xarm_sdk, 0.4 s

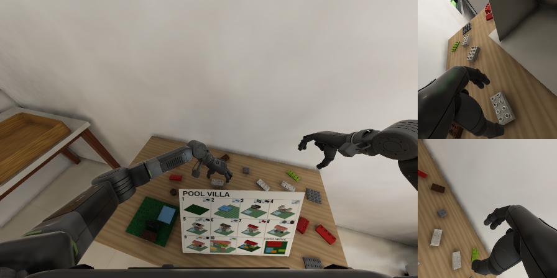R 370 -374 311, 0 0 -100, 97 26 1, 69, tips 15 5 125, 24 89 126, 6 89 125, -10 40 66, -22 39 59. L 408 -49 68, -1 1 -100, 16 99 0, 79, tips 15 1 124, 24 -94 125, 7 -94 125, -10 -40 66, -22 -39 60. Base. Head 0 47. Camera 72 -3 724, 68 0 -73, 0 -100 0
right.set_servo_cartesian([370.5, -373.5, 311.4, 179.7, -0.1, 104.8])
right.set_gripper_position(609)
right.move_thumb(15.2, 4.9, 124.5)
right.move_index(24.1, 88.5, 125.6)
right.move_middle(6.1, 88.7, 125.5)
right.move_ring(-9.8, 40.3, 66.0)
right.move_little(-21.5, 39.3, 59.1)
left.set_servo_cartesian([408.1, -49.2, 68.4, 179.7, -0.6, 170.8])
left.set_gripper_position(704)
left.move_thumb(14.7, 0.6, 124.5)
left.move_index(23.9, -93.8, 125.4)
left.move_middle(6.6, -94.0, 125.5)
left.move_ring(-10.0, -40.4, 66.2)
left.move_little(-21.7, -39.3, 59.6)
base.move(0.0, 0.0, 0.0)
head.move(0.0, 47.0)

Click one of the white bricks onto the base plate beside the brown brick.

right.set_servo_cartesian([370.2, -372.8, 311.7, 179.7, 0.0, 104.9])
right.set_gripper_position(607)
right.move_thumb(15.3, 5.4, 124.5)
right.move_index(24.2, 88.3, 125.6)
right.move_middle(6.1, 89.3, 125.5)
right.move_ring(-9.9, 40.5, 65.6)
right.move_little(-21.6, 39.4, 58.6)
left.set_servo_cartesian([407.7, -49.5, 55.9, 180.1, -0.1, 170.5])
left.set_gripper_position(700)
left.move_thumb(14.8, 0.5, 124.5)
left.move_index(23.8, -94.0, 125.3)
left.move_middle(6.6, -94.2, 125.5)
left.move_ring(-10.1, -40.2, 65.8)
left.move_little(-21.6, -38.7, 59.5)
base.move(-0.1, 0.2, 0.0)
